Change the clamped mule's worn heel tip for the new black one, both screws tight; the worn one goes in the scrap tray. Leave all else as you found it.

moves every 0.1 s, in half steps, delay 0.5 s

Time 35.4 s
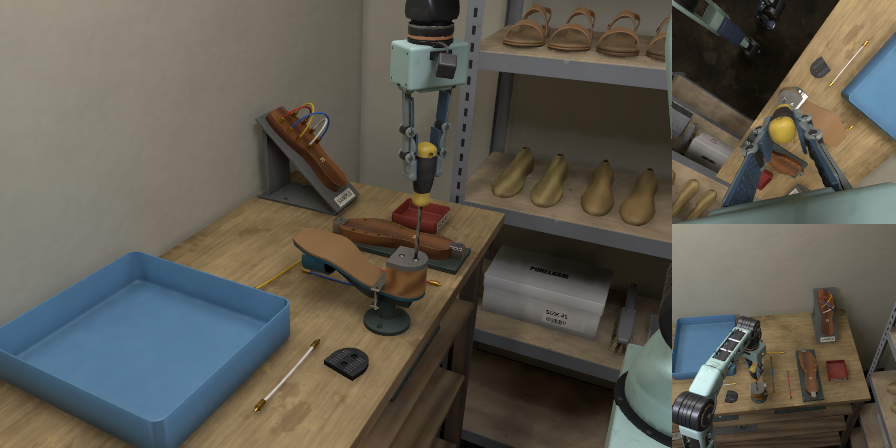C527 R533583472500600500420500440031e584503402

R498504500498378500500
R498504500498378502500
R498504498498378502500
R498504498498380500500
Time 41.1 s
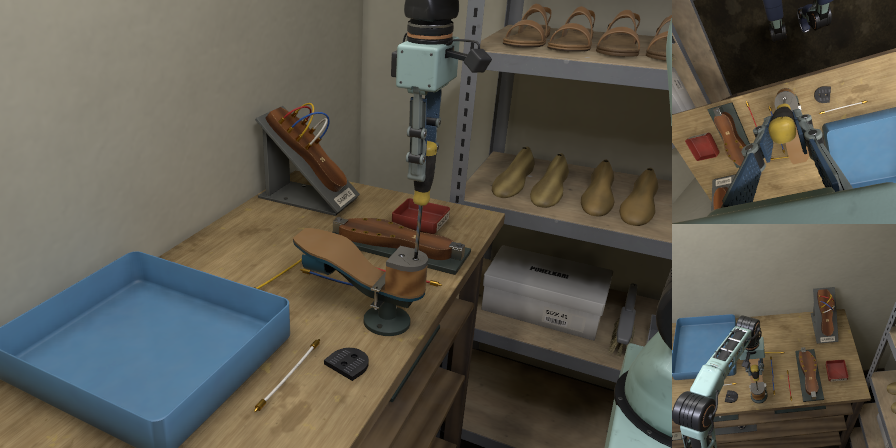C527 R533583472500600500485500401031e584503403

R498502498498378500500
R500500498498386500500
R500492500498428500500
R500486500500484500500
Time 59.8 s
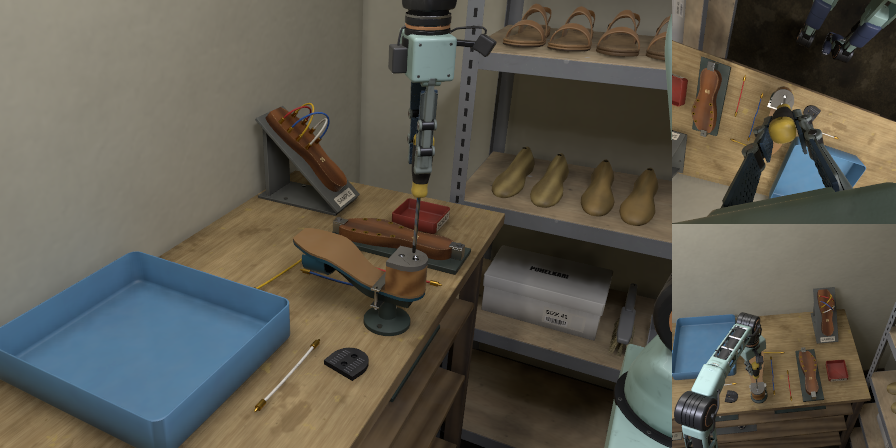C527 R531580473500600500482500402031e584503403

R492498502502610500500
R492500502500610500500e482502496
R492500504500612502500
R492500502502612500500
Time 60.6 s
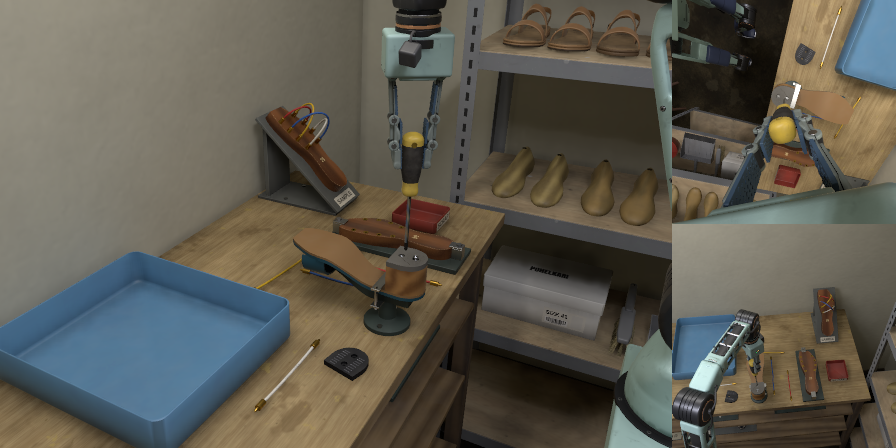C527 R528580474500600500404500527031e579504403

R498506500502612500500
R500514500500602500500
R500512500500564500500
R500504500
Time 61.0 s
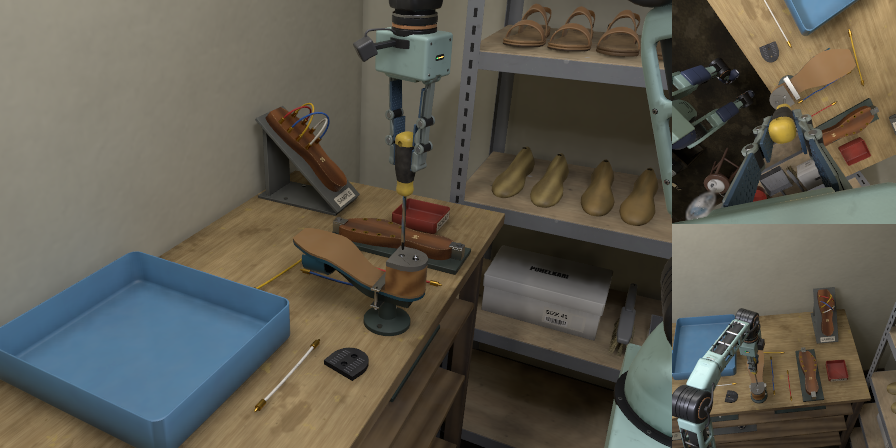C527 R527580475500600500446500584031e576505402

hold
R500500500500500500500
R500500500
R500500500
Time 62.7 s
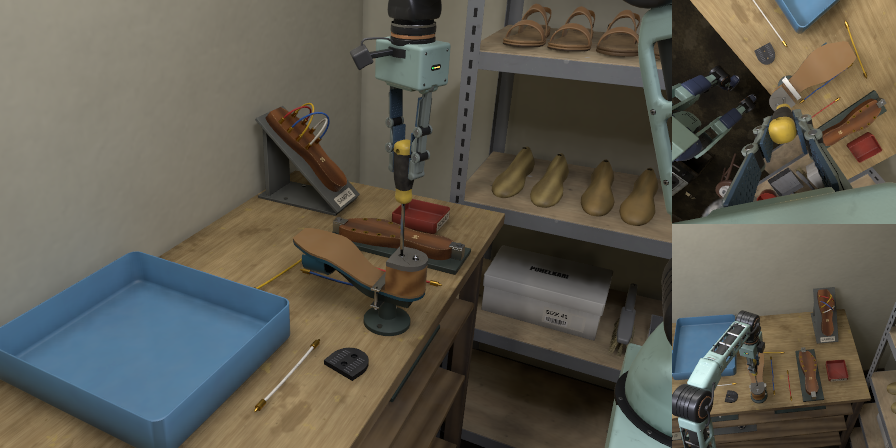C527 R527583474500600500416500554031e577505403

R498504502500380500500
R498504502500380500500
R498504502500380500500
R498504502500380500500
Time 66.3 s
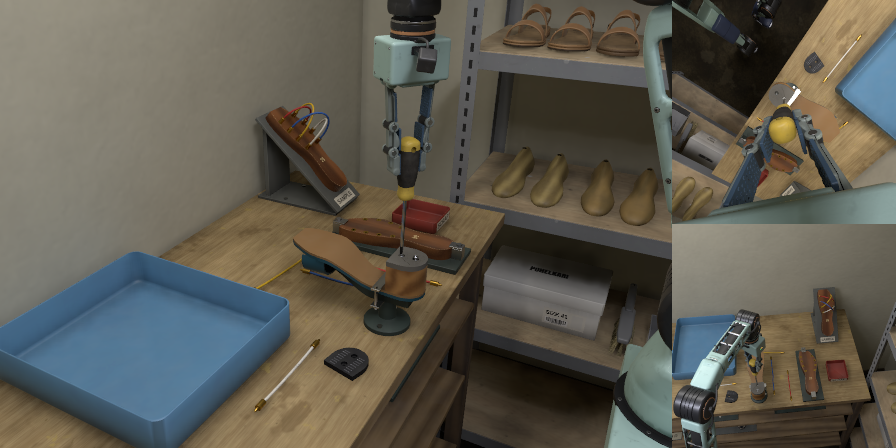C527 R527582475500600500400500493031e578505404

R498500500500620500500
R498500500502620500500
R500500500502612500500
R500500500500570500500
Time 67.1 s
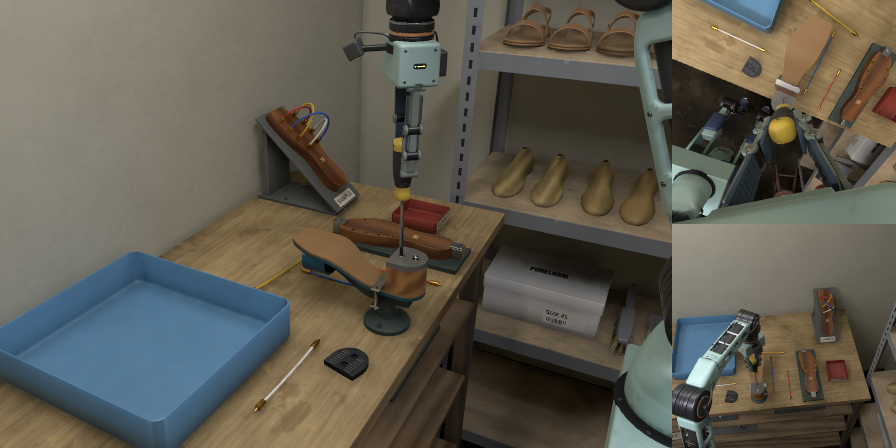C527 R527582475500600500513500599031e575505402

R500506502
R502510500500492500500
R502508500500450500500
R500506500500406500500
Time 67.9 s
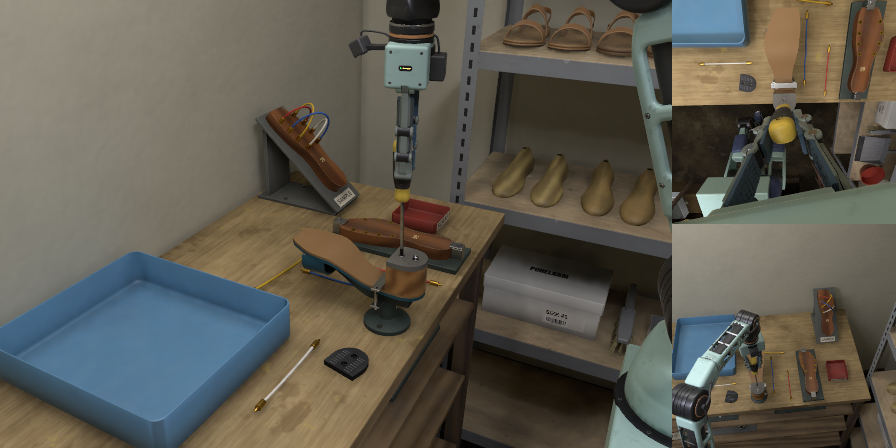C527 R527583475500600500510500600031e575505402

R500504502498380500500
R500504502500378500500
R500504502500378500500
R500504502500378500500
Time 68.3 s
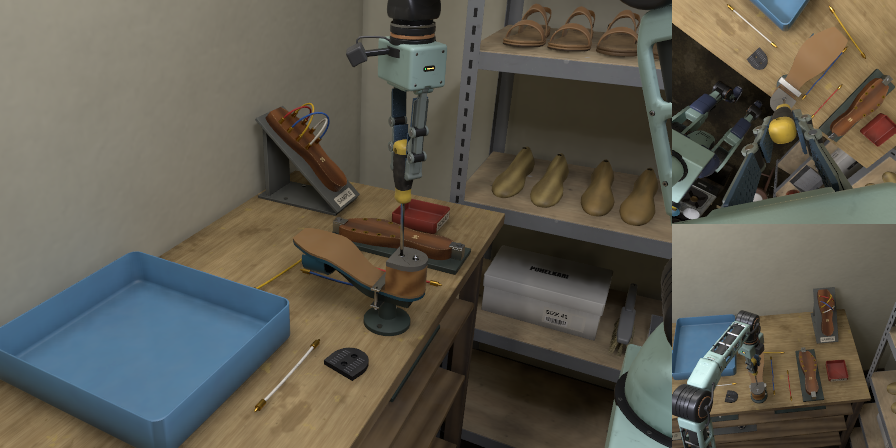C527 R527583474500600500429500571031e577505403

R498504502500380500500
R498504502500380500500
R500504502500378500500
R500504502500378500500
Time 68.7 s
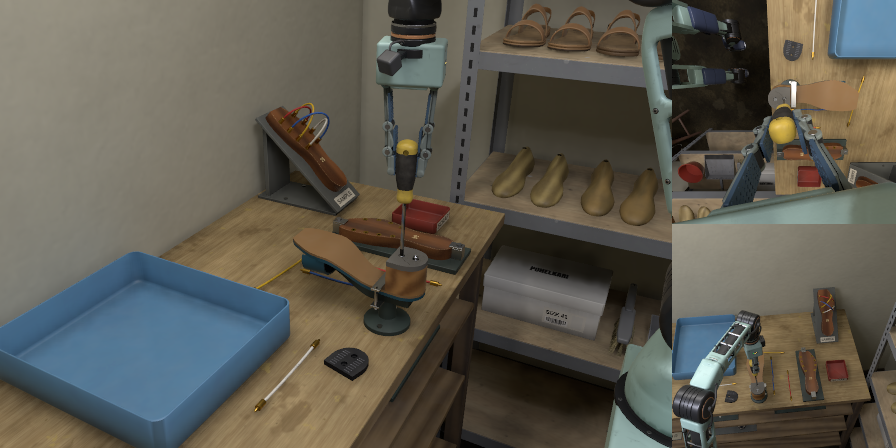C527 R527583475500600500401500489031e579505405

R498504500500378500500
R498504500500378500500
R498504500500380500500
R500504500500380500500
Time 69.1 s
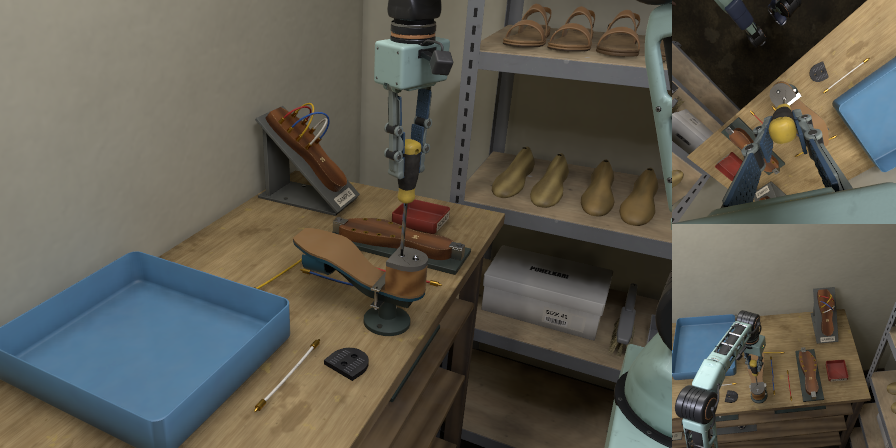C527 R527583475500600500447500415031e580505406

R500504500500378500500
R498504500498378500500
R498502500498380500500
R500500500500388500500
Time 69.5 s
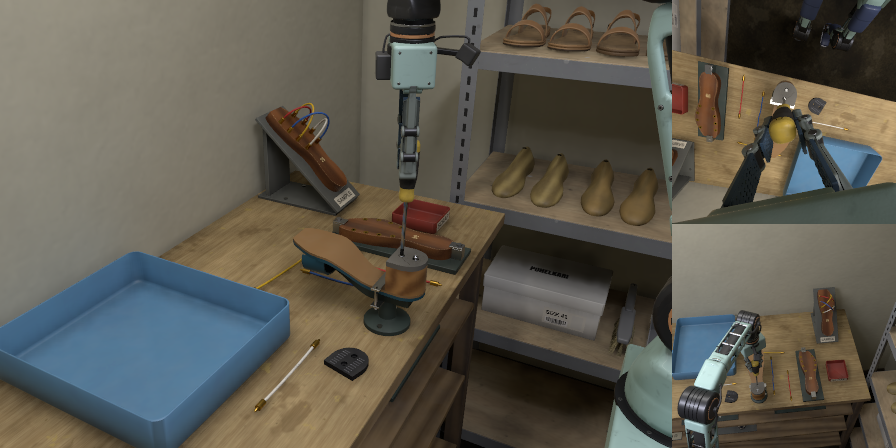C527 R527583475500600500522500403031e581505407

R500492500500430500500
R500486500500482500500
R500488500500546500500
R500494500502594500500
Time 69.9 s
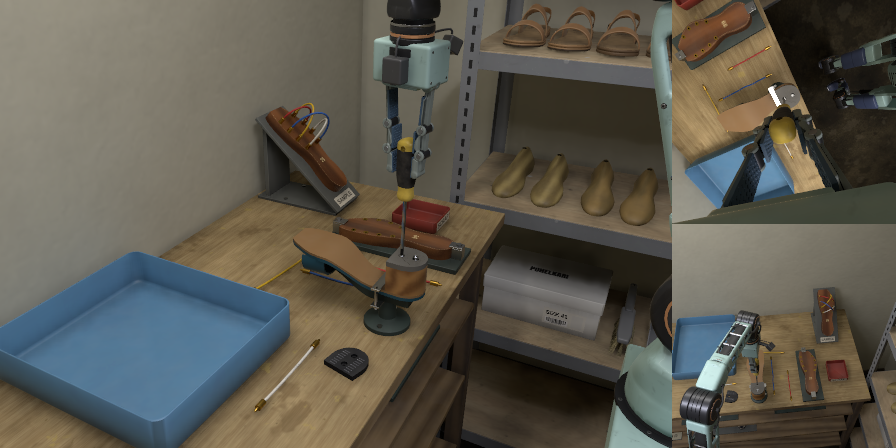C527 R527583475500600500594500467031e582505408

R500500500502614500500
R502500500500620500500
R502500500500620500500
R500500500502618500500
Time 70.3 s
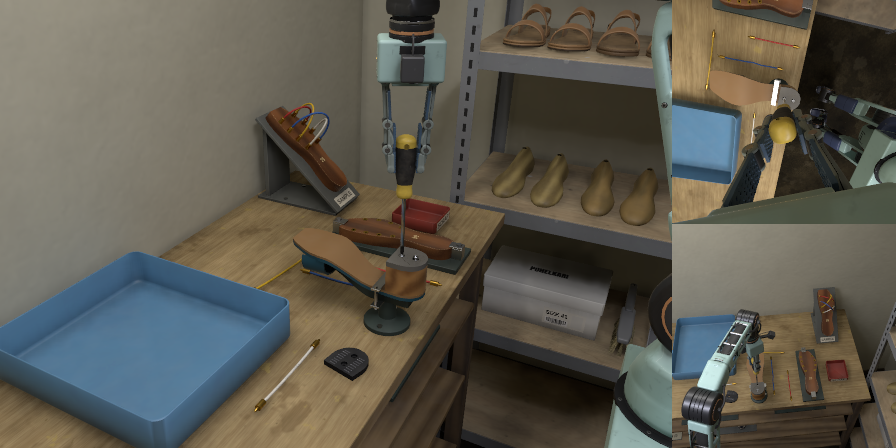C527 R527581475500600500598500482031e583505408

R500500500502618500500
R502500500500620500500
R502500500500620500500e490500492
R500500498500620500500
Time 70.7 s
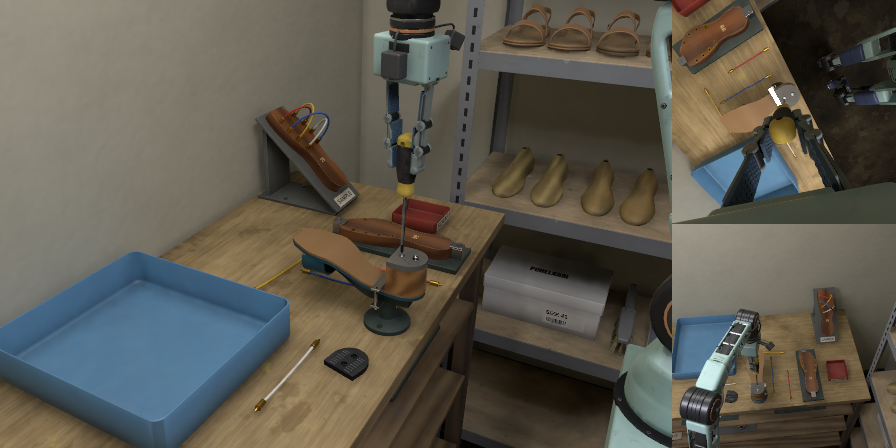C527 R527581475500600500559500419031e582505407

R498500498502618500500
R500502498502620500500
R500500498500620500500
R500500500500622500500
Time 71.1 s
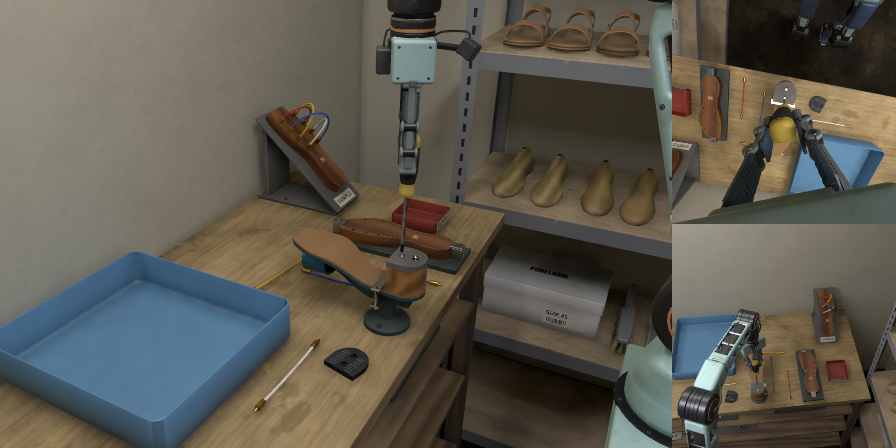C527 R527581475500600500463500407031e580505406

R500500500502620500500
R498500500502620500500
R498500498500620500500
R498502500500620500500
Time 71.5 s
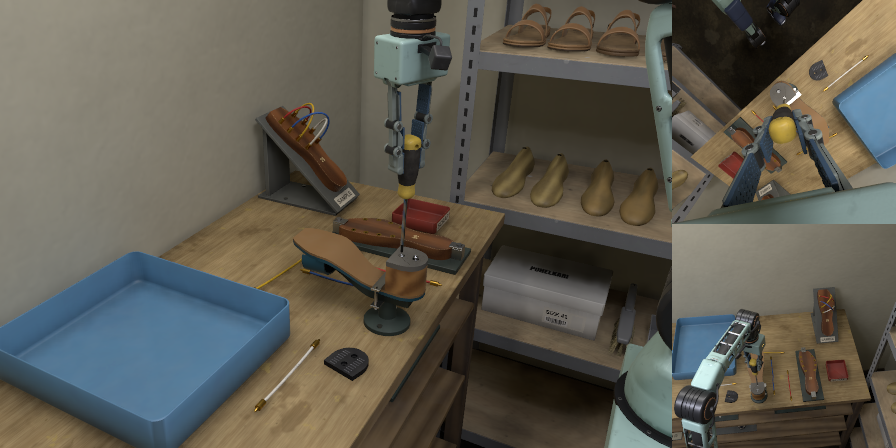C527 R527582475500600500408500460031e579505404

R500500500502620500500
R500498500502620500500
R500500500502618500500
R500500502502612500500
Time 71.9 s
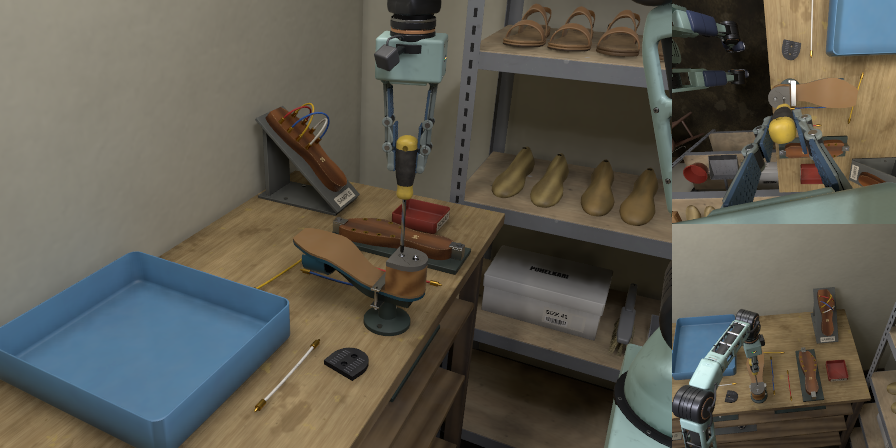C527 R527582475500600500418500557031e577505404

R500500500500570500500
R500500500500524500500
R500500500500504500500
hold
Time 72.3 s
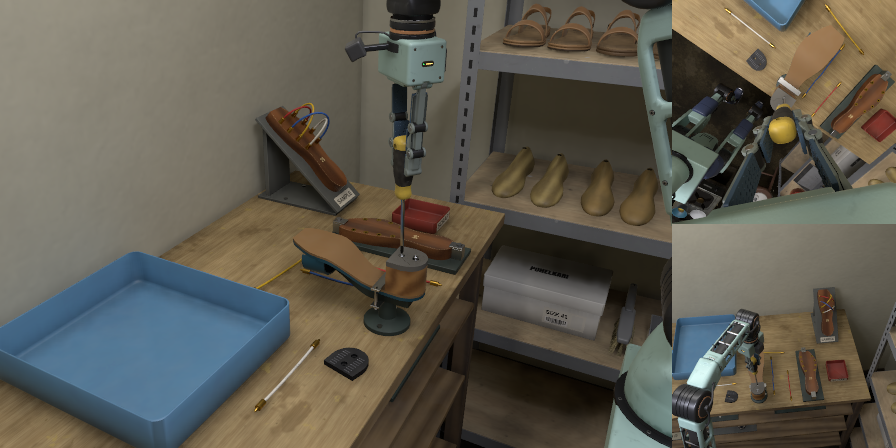C527 R527582475500600500482500598031e576505402

hold
R500500500
R500502500
R500508500
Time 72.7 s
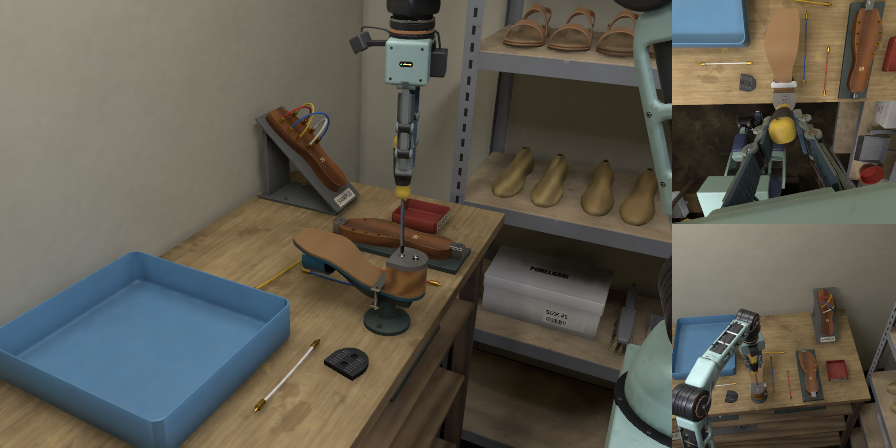C527 R527582475500600500524500597031e575505402

R500512500500492500500
R500508500500452500500
R500504500500406500500
R500504500500384500500
R500504500498380500500
R502504502498378500500
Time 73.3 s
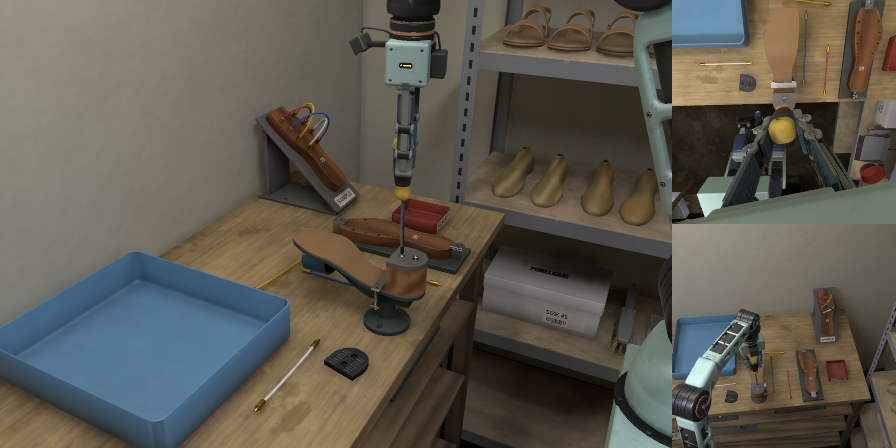C527 R527583475500600500522500598031e575505402

R502504502500380500500
R502504500500378500500
R502504502500378500500
R500504502498378500500
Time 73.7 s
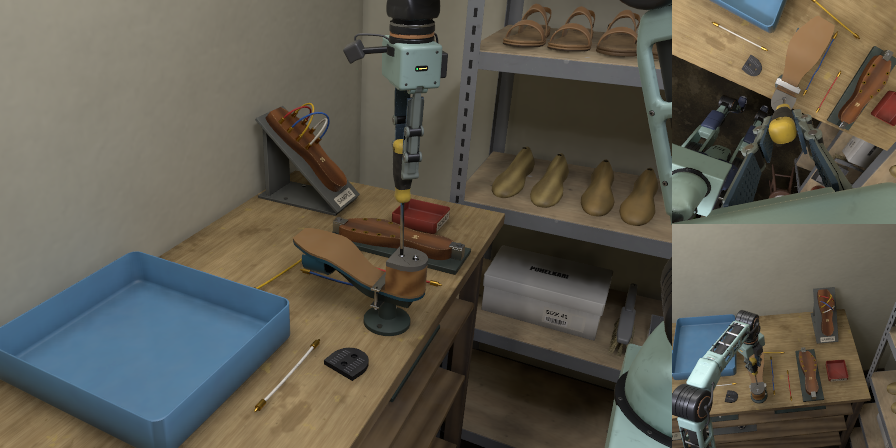C527 R527583475500600500447500585031e577505403

R500504502498378500500
R500504502500380500500
R500504502500378500500
R500504502500380500500
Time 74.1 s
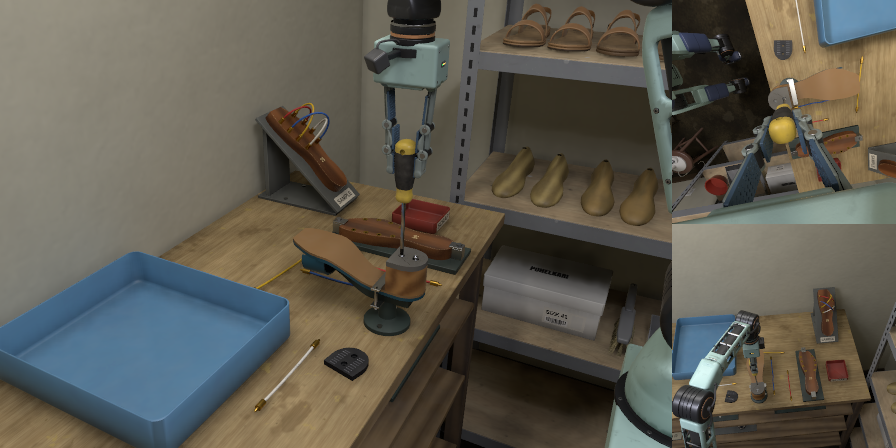C527 R527583475500600500401500512031e579505404

R498504502500380500500
R498504500500380500500
R498504500500378500500
R500504502500378500500
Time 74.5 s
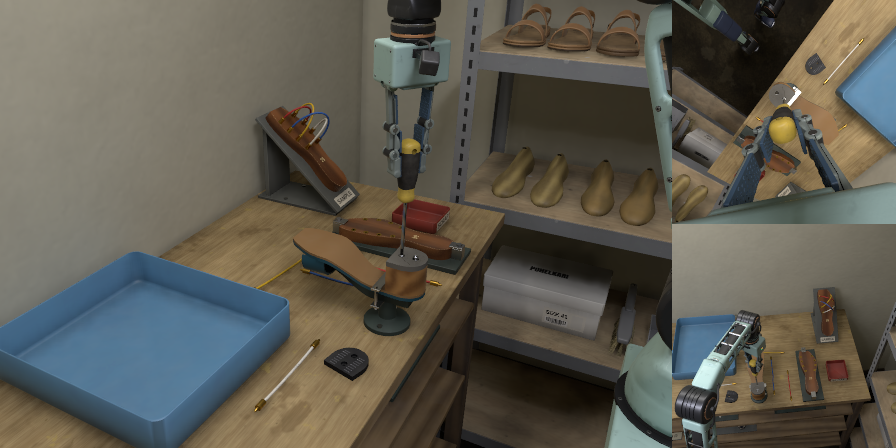C527 R527583475500600500429500429031e580505406

R500504502498380502500
R500504502498380500500
R498504500500378500500
R498502498500378500500
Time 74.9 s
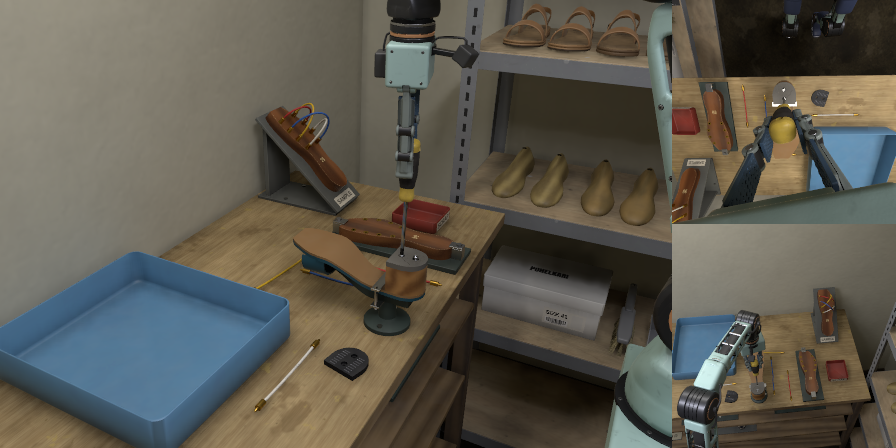C527 R527583475501600500500500400031e581505407

R500500500500388500500
R500492500500430502500
R502486500500482502500
R500488500500546500500
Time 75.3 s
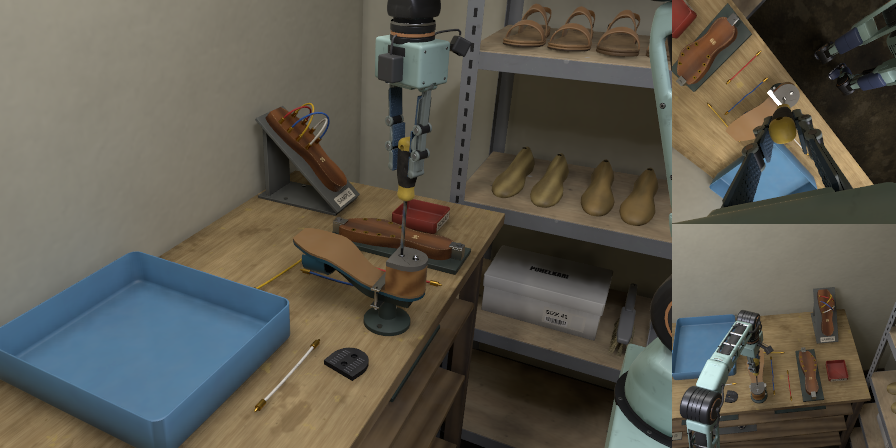C527 R527583475500600500578500437031e582505408

R500494502500594500500
R500500502500616500500
R502500500502618500500
R502500500502620500500
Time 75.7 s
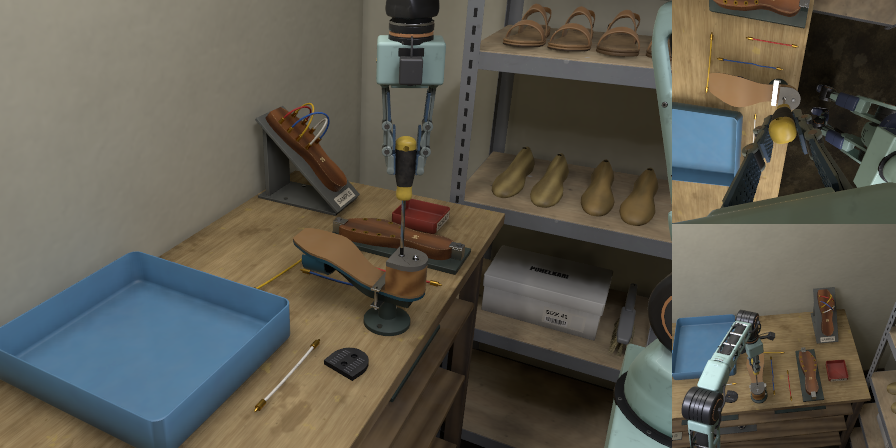C527 R527581475500600500600500496031e583504408

R500500500500618500500
R500500500500620500500
R500500498500620500500e488500492
R502500498500620500500
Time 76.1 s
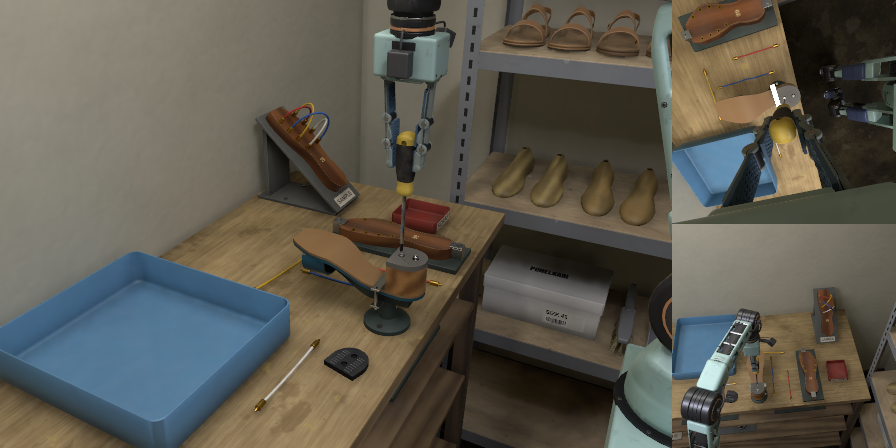C527 R527581475500600500568500426031e582504407

R500500498500620500500
R500500500500620500500
R500500498500620500500
R500500498502620500500
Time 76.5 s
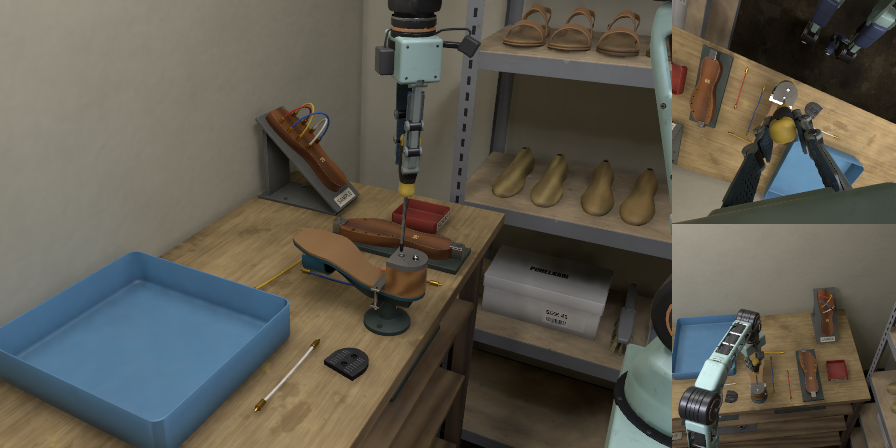C527 R527581475500600500485500401031e581504406

R500500500502620500500
R500500500500620500500
R500502500500620500500
R498502500500620500500
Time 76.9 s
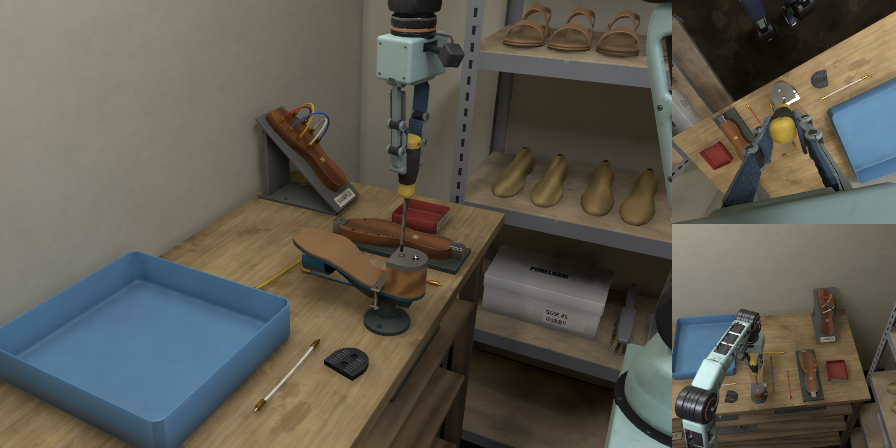C527 R527581475500600500413500450031e579504405

R498500500502620500500
R500500500502620500500
R500500500500620500500
R498500500500618500500
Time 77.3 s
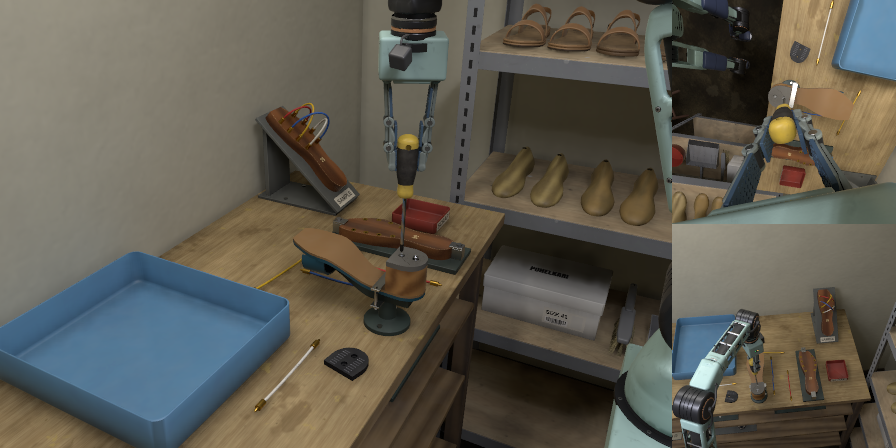C527 R527581475500600500403500526031e578505404

R498500500502610500500
R500498500502570500500
R500498500500526500500
hold
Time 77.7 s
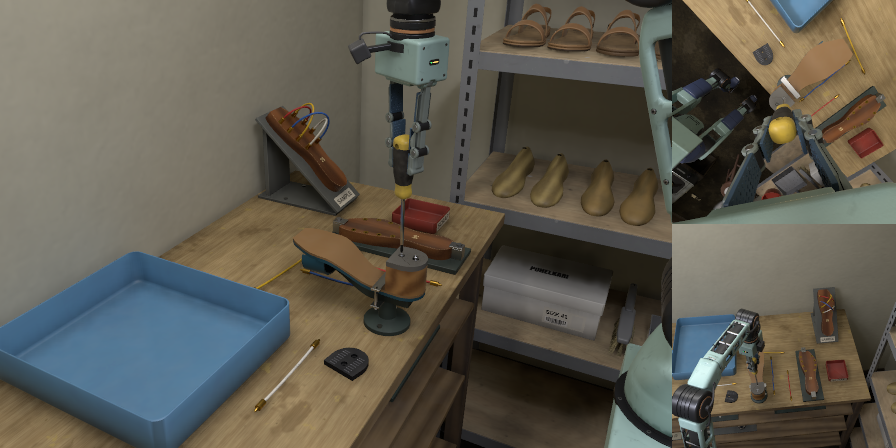C527 R527581475500600500471500596031e576505403

R500500500500500500500
hold
R500502500
R500508500
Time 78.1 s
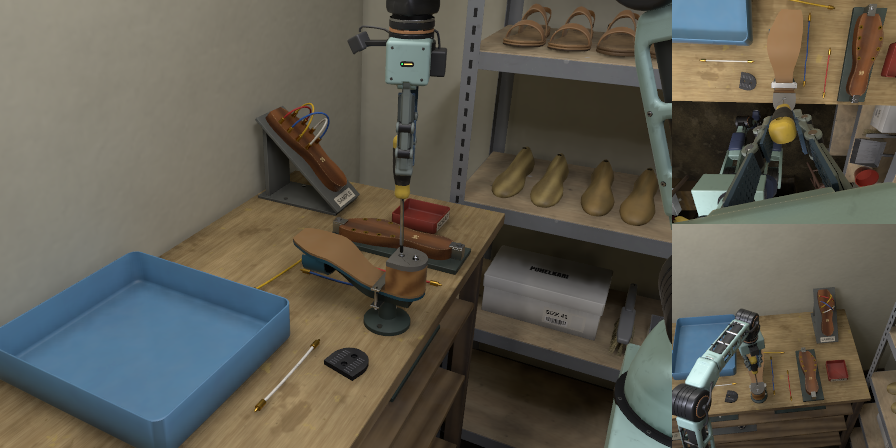C527 R527581475500600500524500597031e575505402

R500512500500492500500
R500508500500450500500
R500504500500406500500
R502504500500384500500
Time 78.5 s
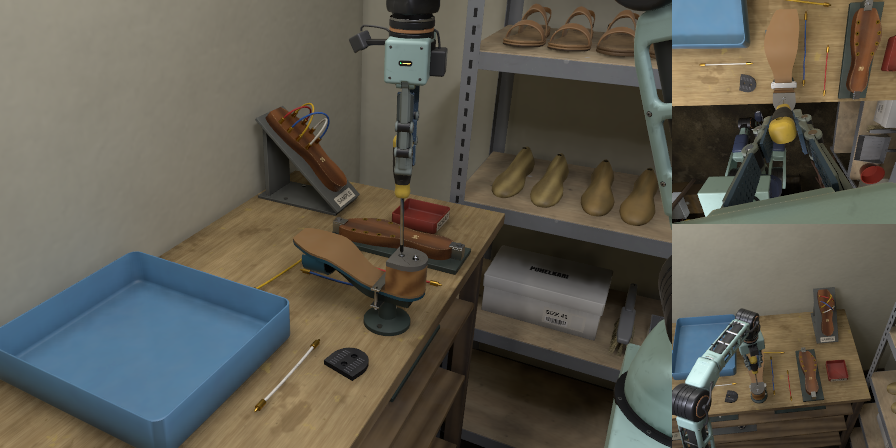C527 R527581475500600500524500597031e575505402

R502504500500380500500
R502504502498380500500
R500504502498380500500
R500504502500380500500
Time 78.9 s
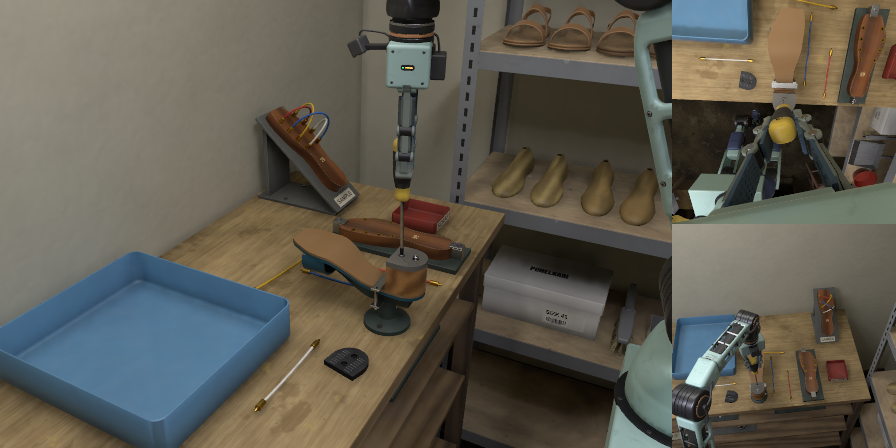C527 R527583475500600500499500600031e576505403

R500504500500380500500
R500504502500380500500
R500504502500380500500
R500504502500380500500
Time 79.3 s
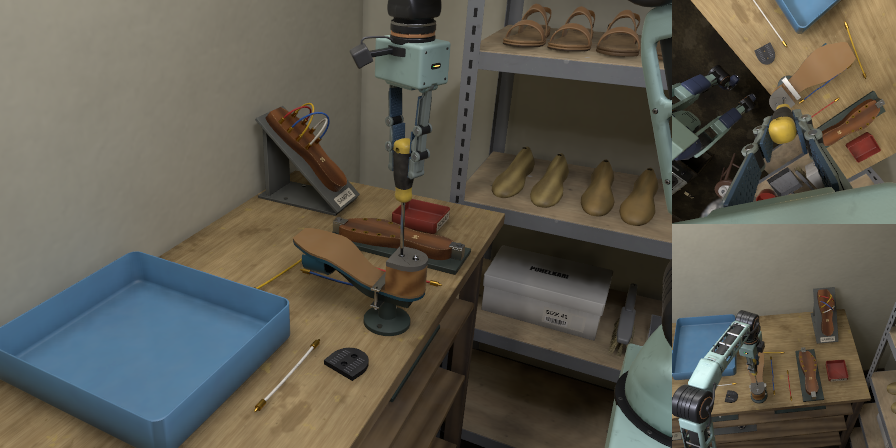C527 R527583475500600500422500562031e578505404

R500504502500378500500
R500504502500380500500
R500504500500378500500
R498504500500380500500
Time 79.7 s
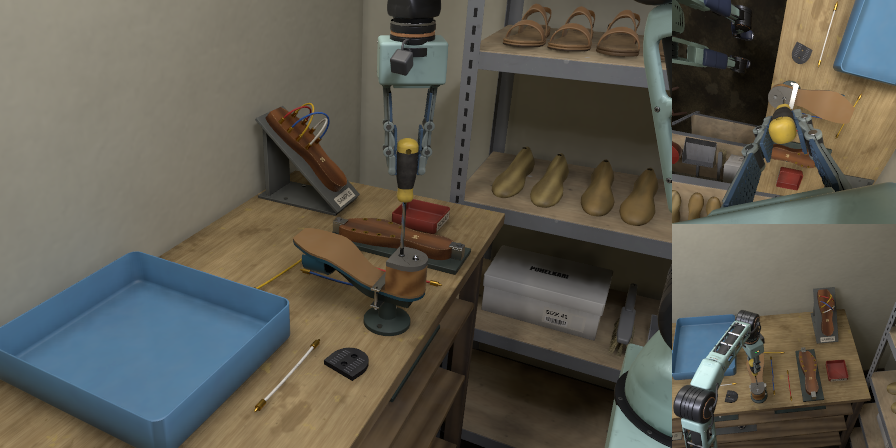C527 R527583475500600500402500478031e579505405

R498504500500380500500
R498504502498380500500
R500504502498380502500
R500504500500378502500
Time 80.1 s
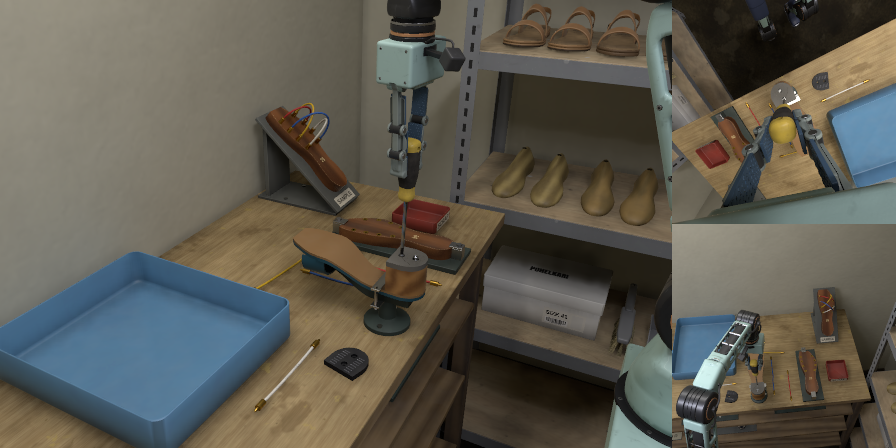C527 R527583475500600500456500410031e581505406

R498504498500378500500
R498504500500378500500
R500504500498388500500
R500504500500430502500
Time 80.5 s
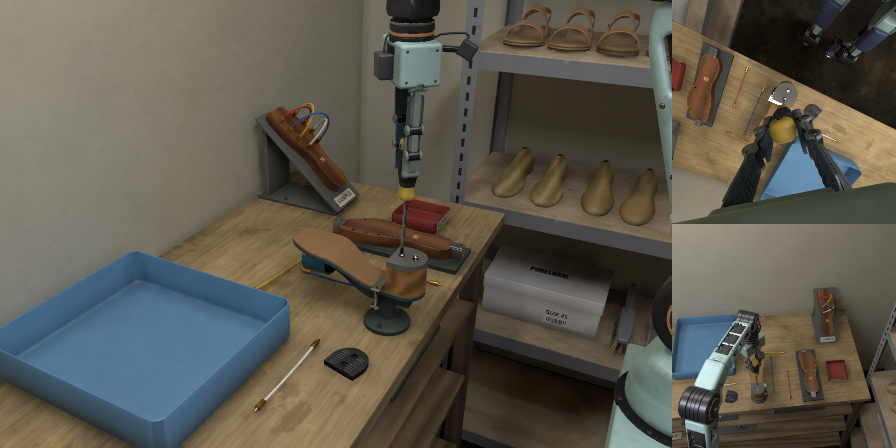C527 R527583475501600500543500410031e582505408

R500504500500474500500
hold
hold
R500496500
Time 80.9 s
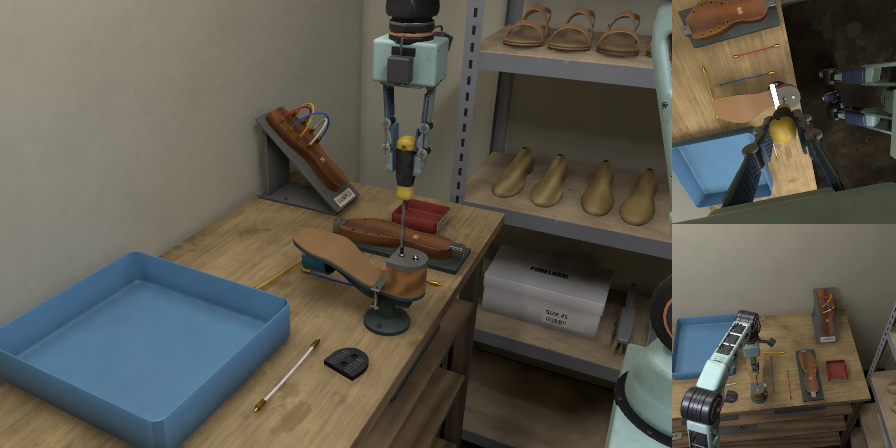C527 R527583475500600500599500487031e583505408

R500488500500508500500
R500488500500550500500
R500494500502596500500
R500500500502616500500
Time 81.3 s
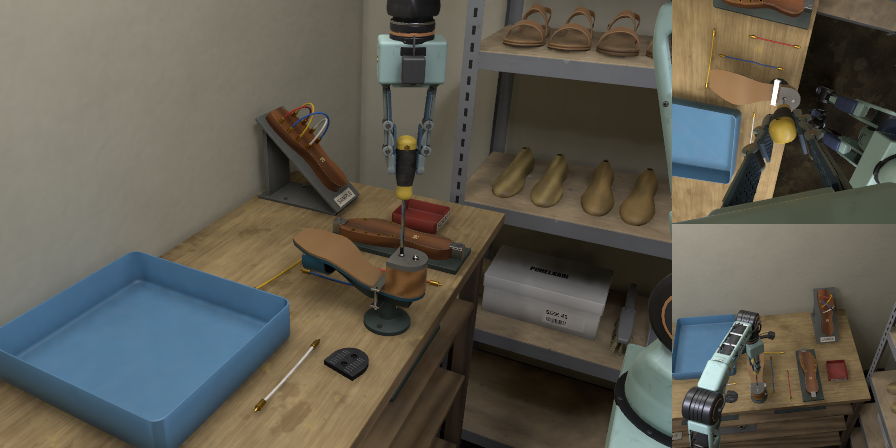C527 R527583475500600500600500498031e583505409

R500500500500618500500
R502500500500618500500
R502500500500620500500
R500500498502620500500
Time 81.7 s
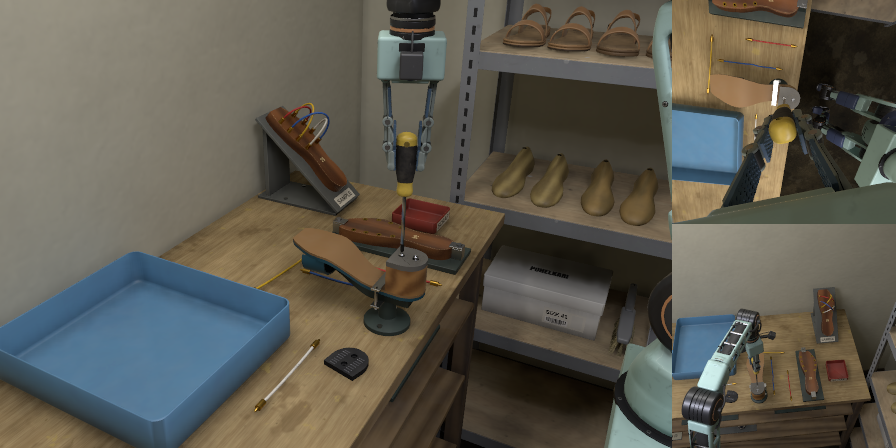C527 R527581475500600500593500462031e583504408

R500500498502620500500
R500500498500622500500
R500500500500620500500
R500500500500620500500
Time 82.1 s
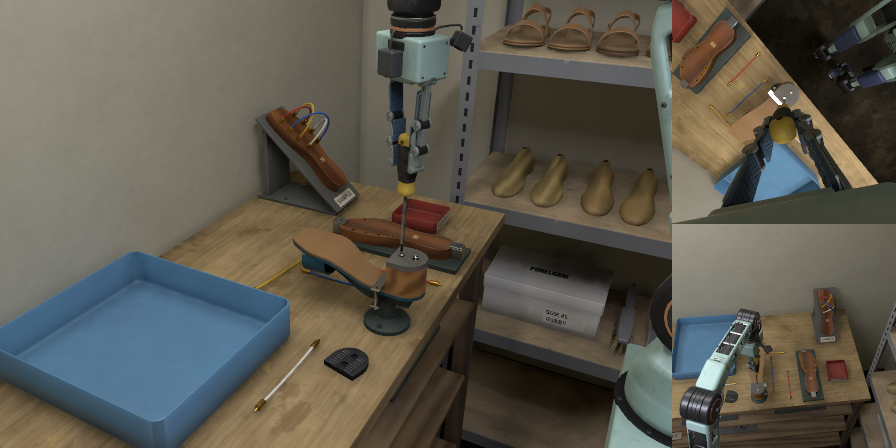C527 R527581475500600500529500404031e582504407

R500500498500618500500e490502490
R500500498502620500500
R498500500502620500500
R500500500500620500500
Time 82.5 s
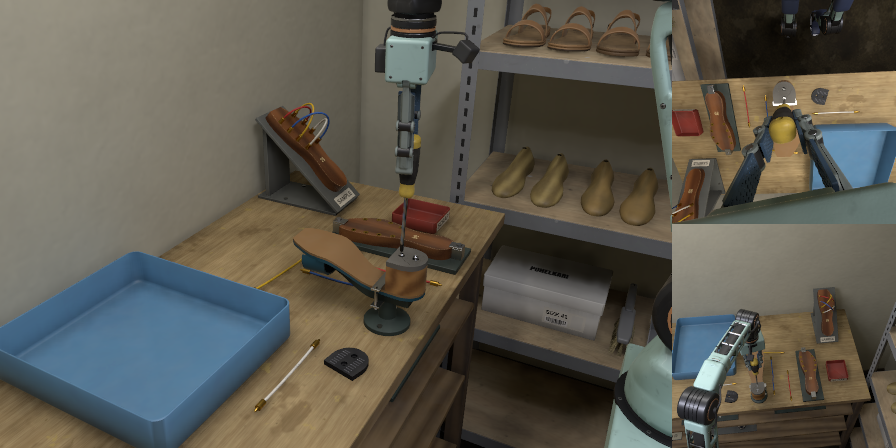C527 R527581475500600500443500418031e581504406

R500502500500618500500
R498502500502618500500
R498500500502620500500
R500500500500620500500
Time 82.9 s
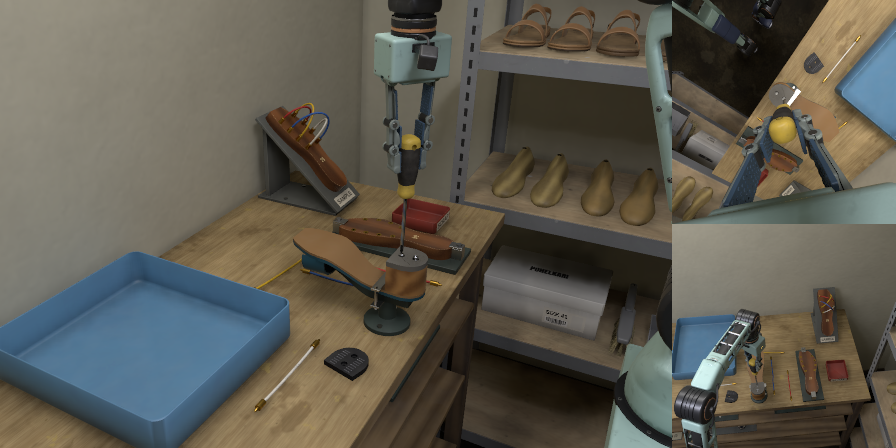C527 R527581475500600500400500493031e579505404

R500500502500620500500
R500500500502618500500
R500500500502612500500
R500498500502570500500
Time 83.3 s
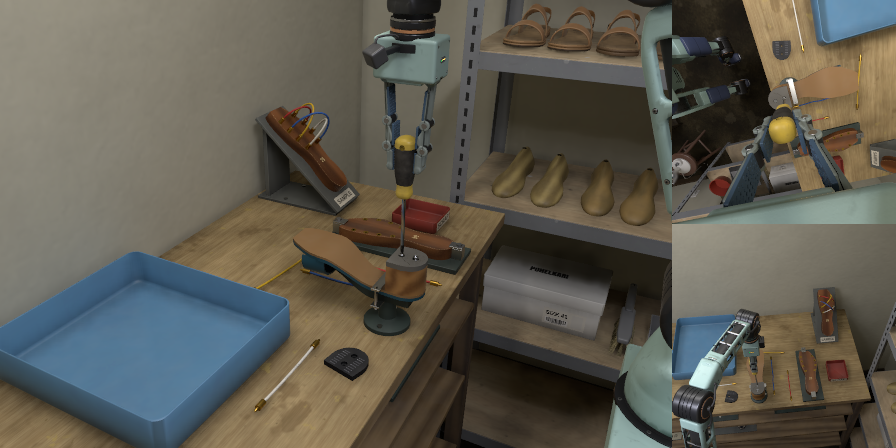C527 R527581475500600500432500574031e577505403

R500500500500526500500
R500500500
hold
hold
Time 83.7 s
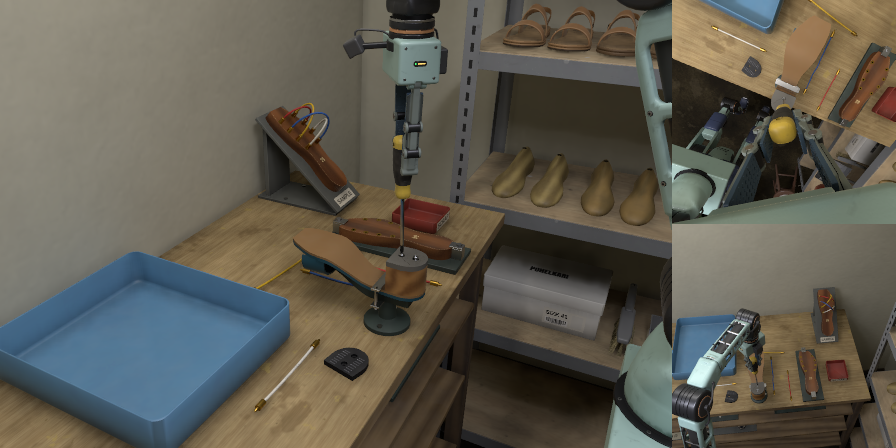C527 R527582475500600500503500600031e575505402

R500506500
R500510500500492500500
R500508500500450500500
R500506500500406500500
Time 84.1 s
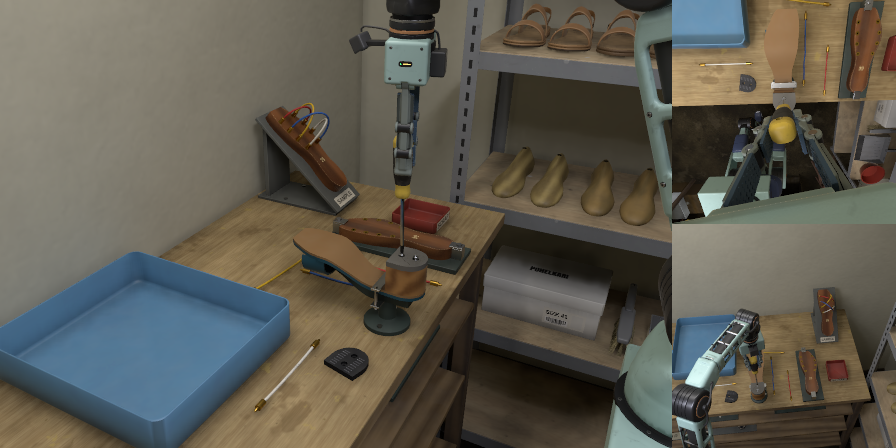C527 R527582475500600500524500597031e575505402

R500506500500384500500
R502504500498380500500
R502504500498380500500
R502504500500380500500
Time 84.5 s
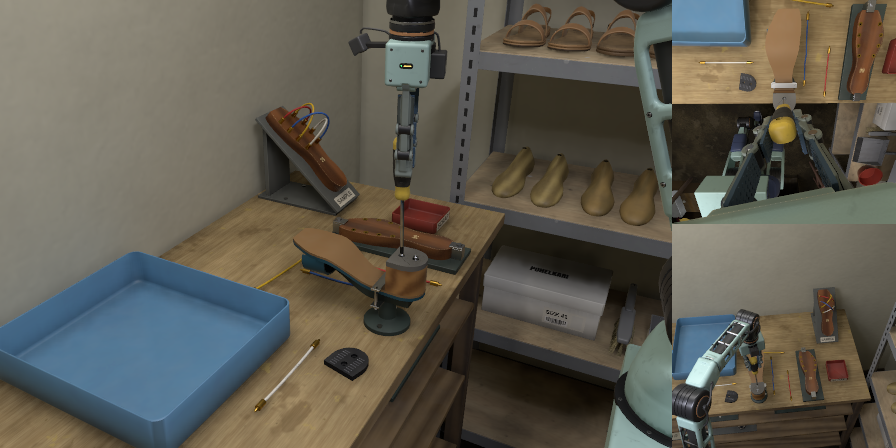C527 R527583475500600500499500600031e575505402

R500504500500380500500
R500504502500378500500
R500504502500378500500
R500504502500378500500
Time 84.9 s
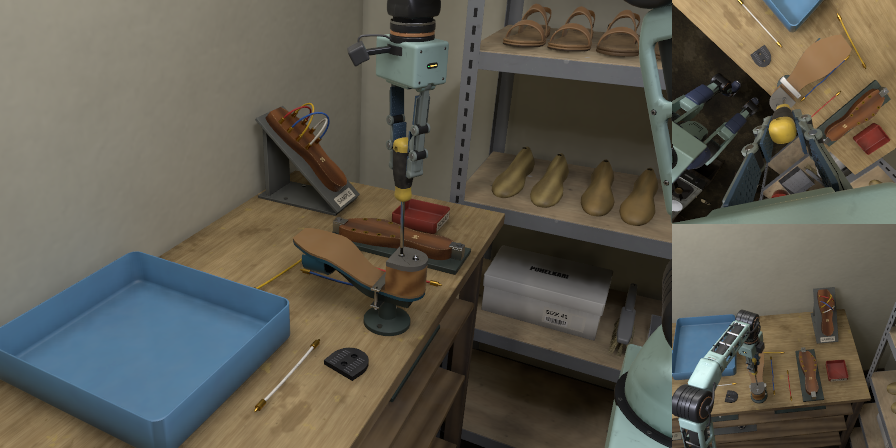C527 R527582475500600500422500563031e577505404

R500504502500378500500
R500504502500378500500
R500504500500380500500
R498504500500378500500
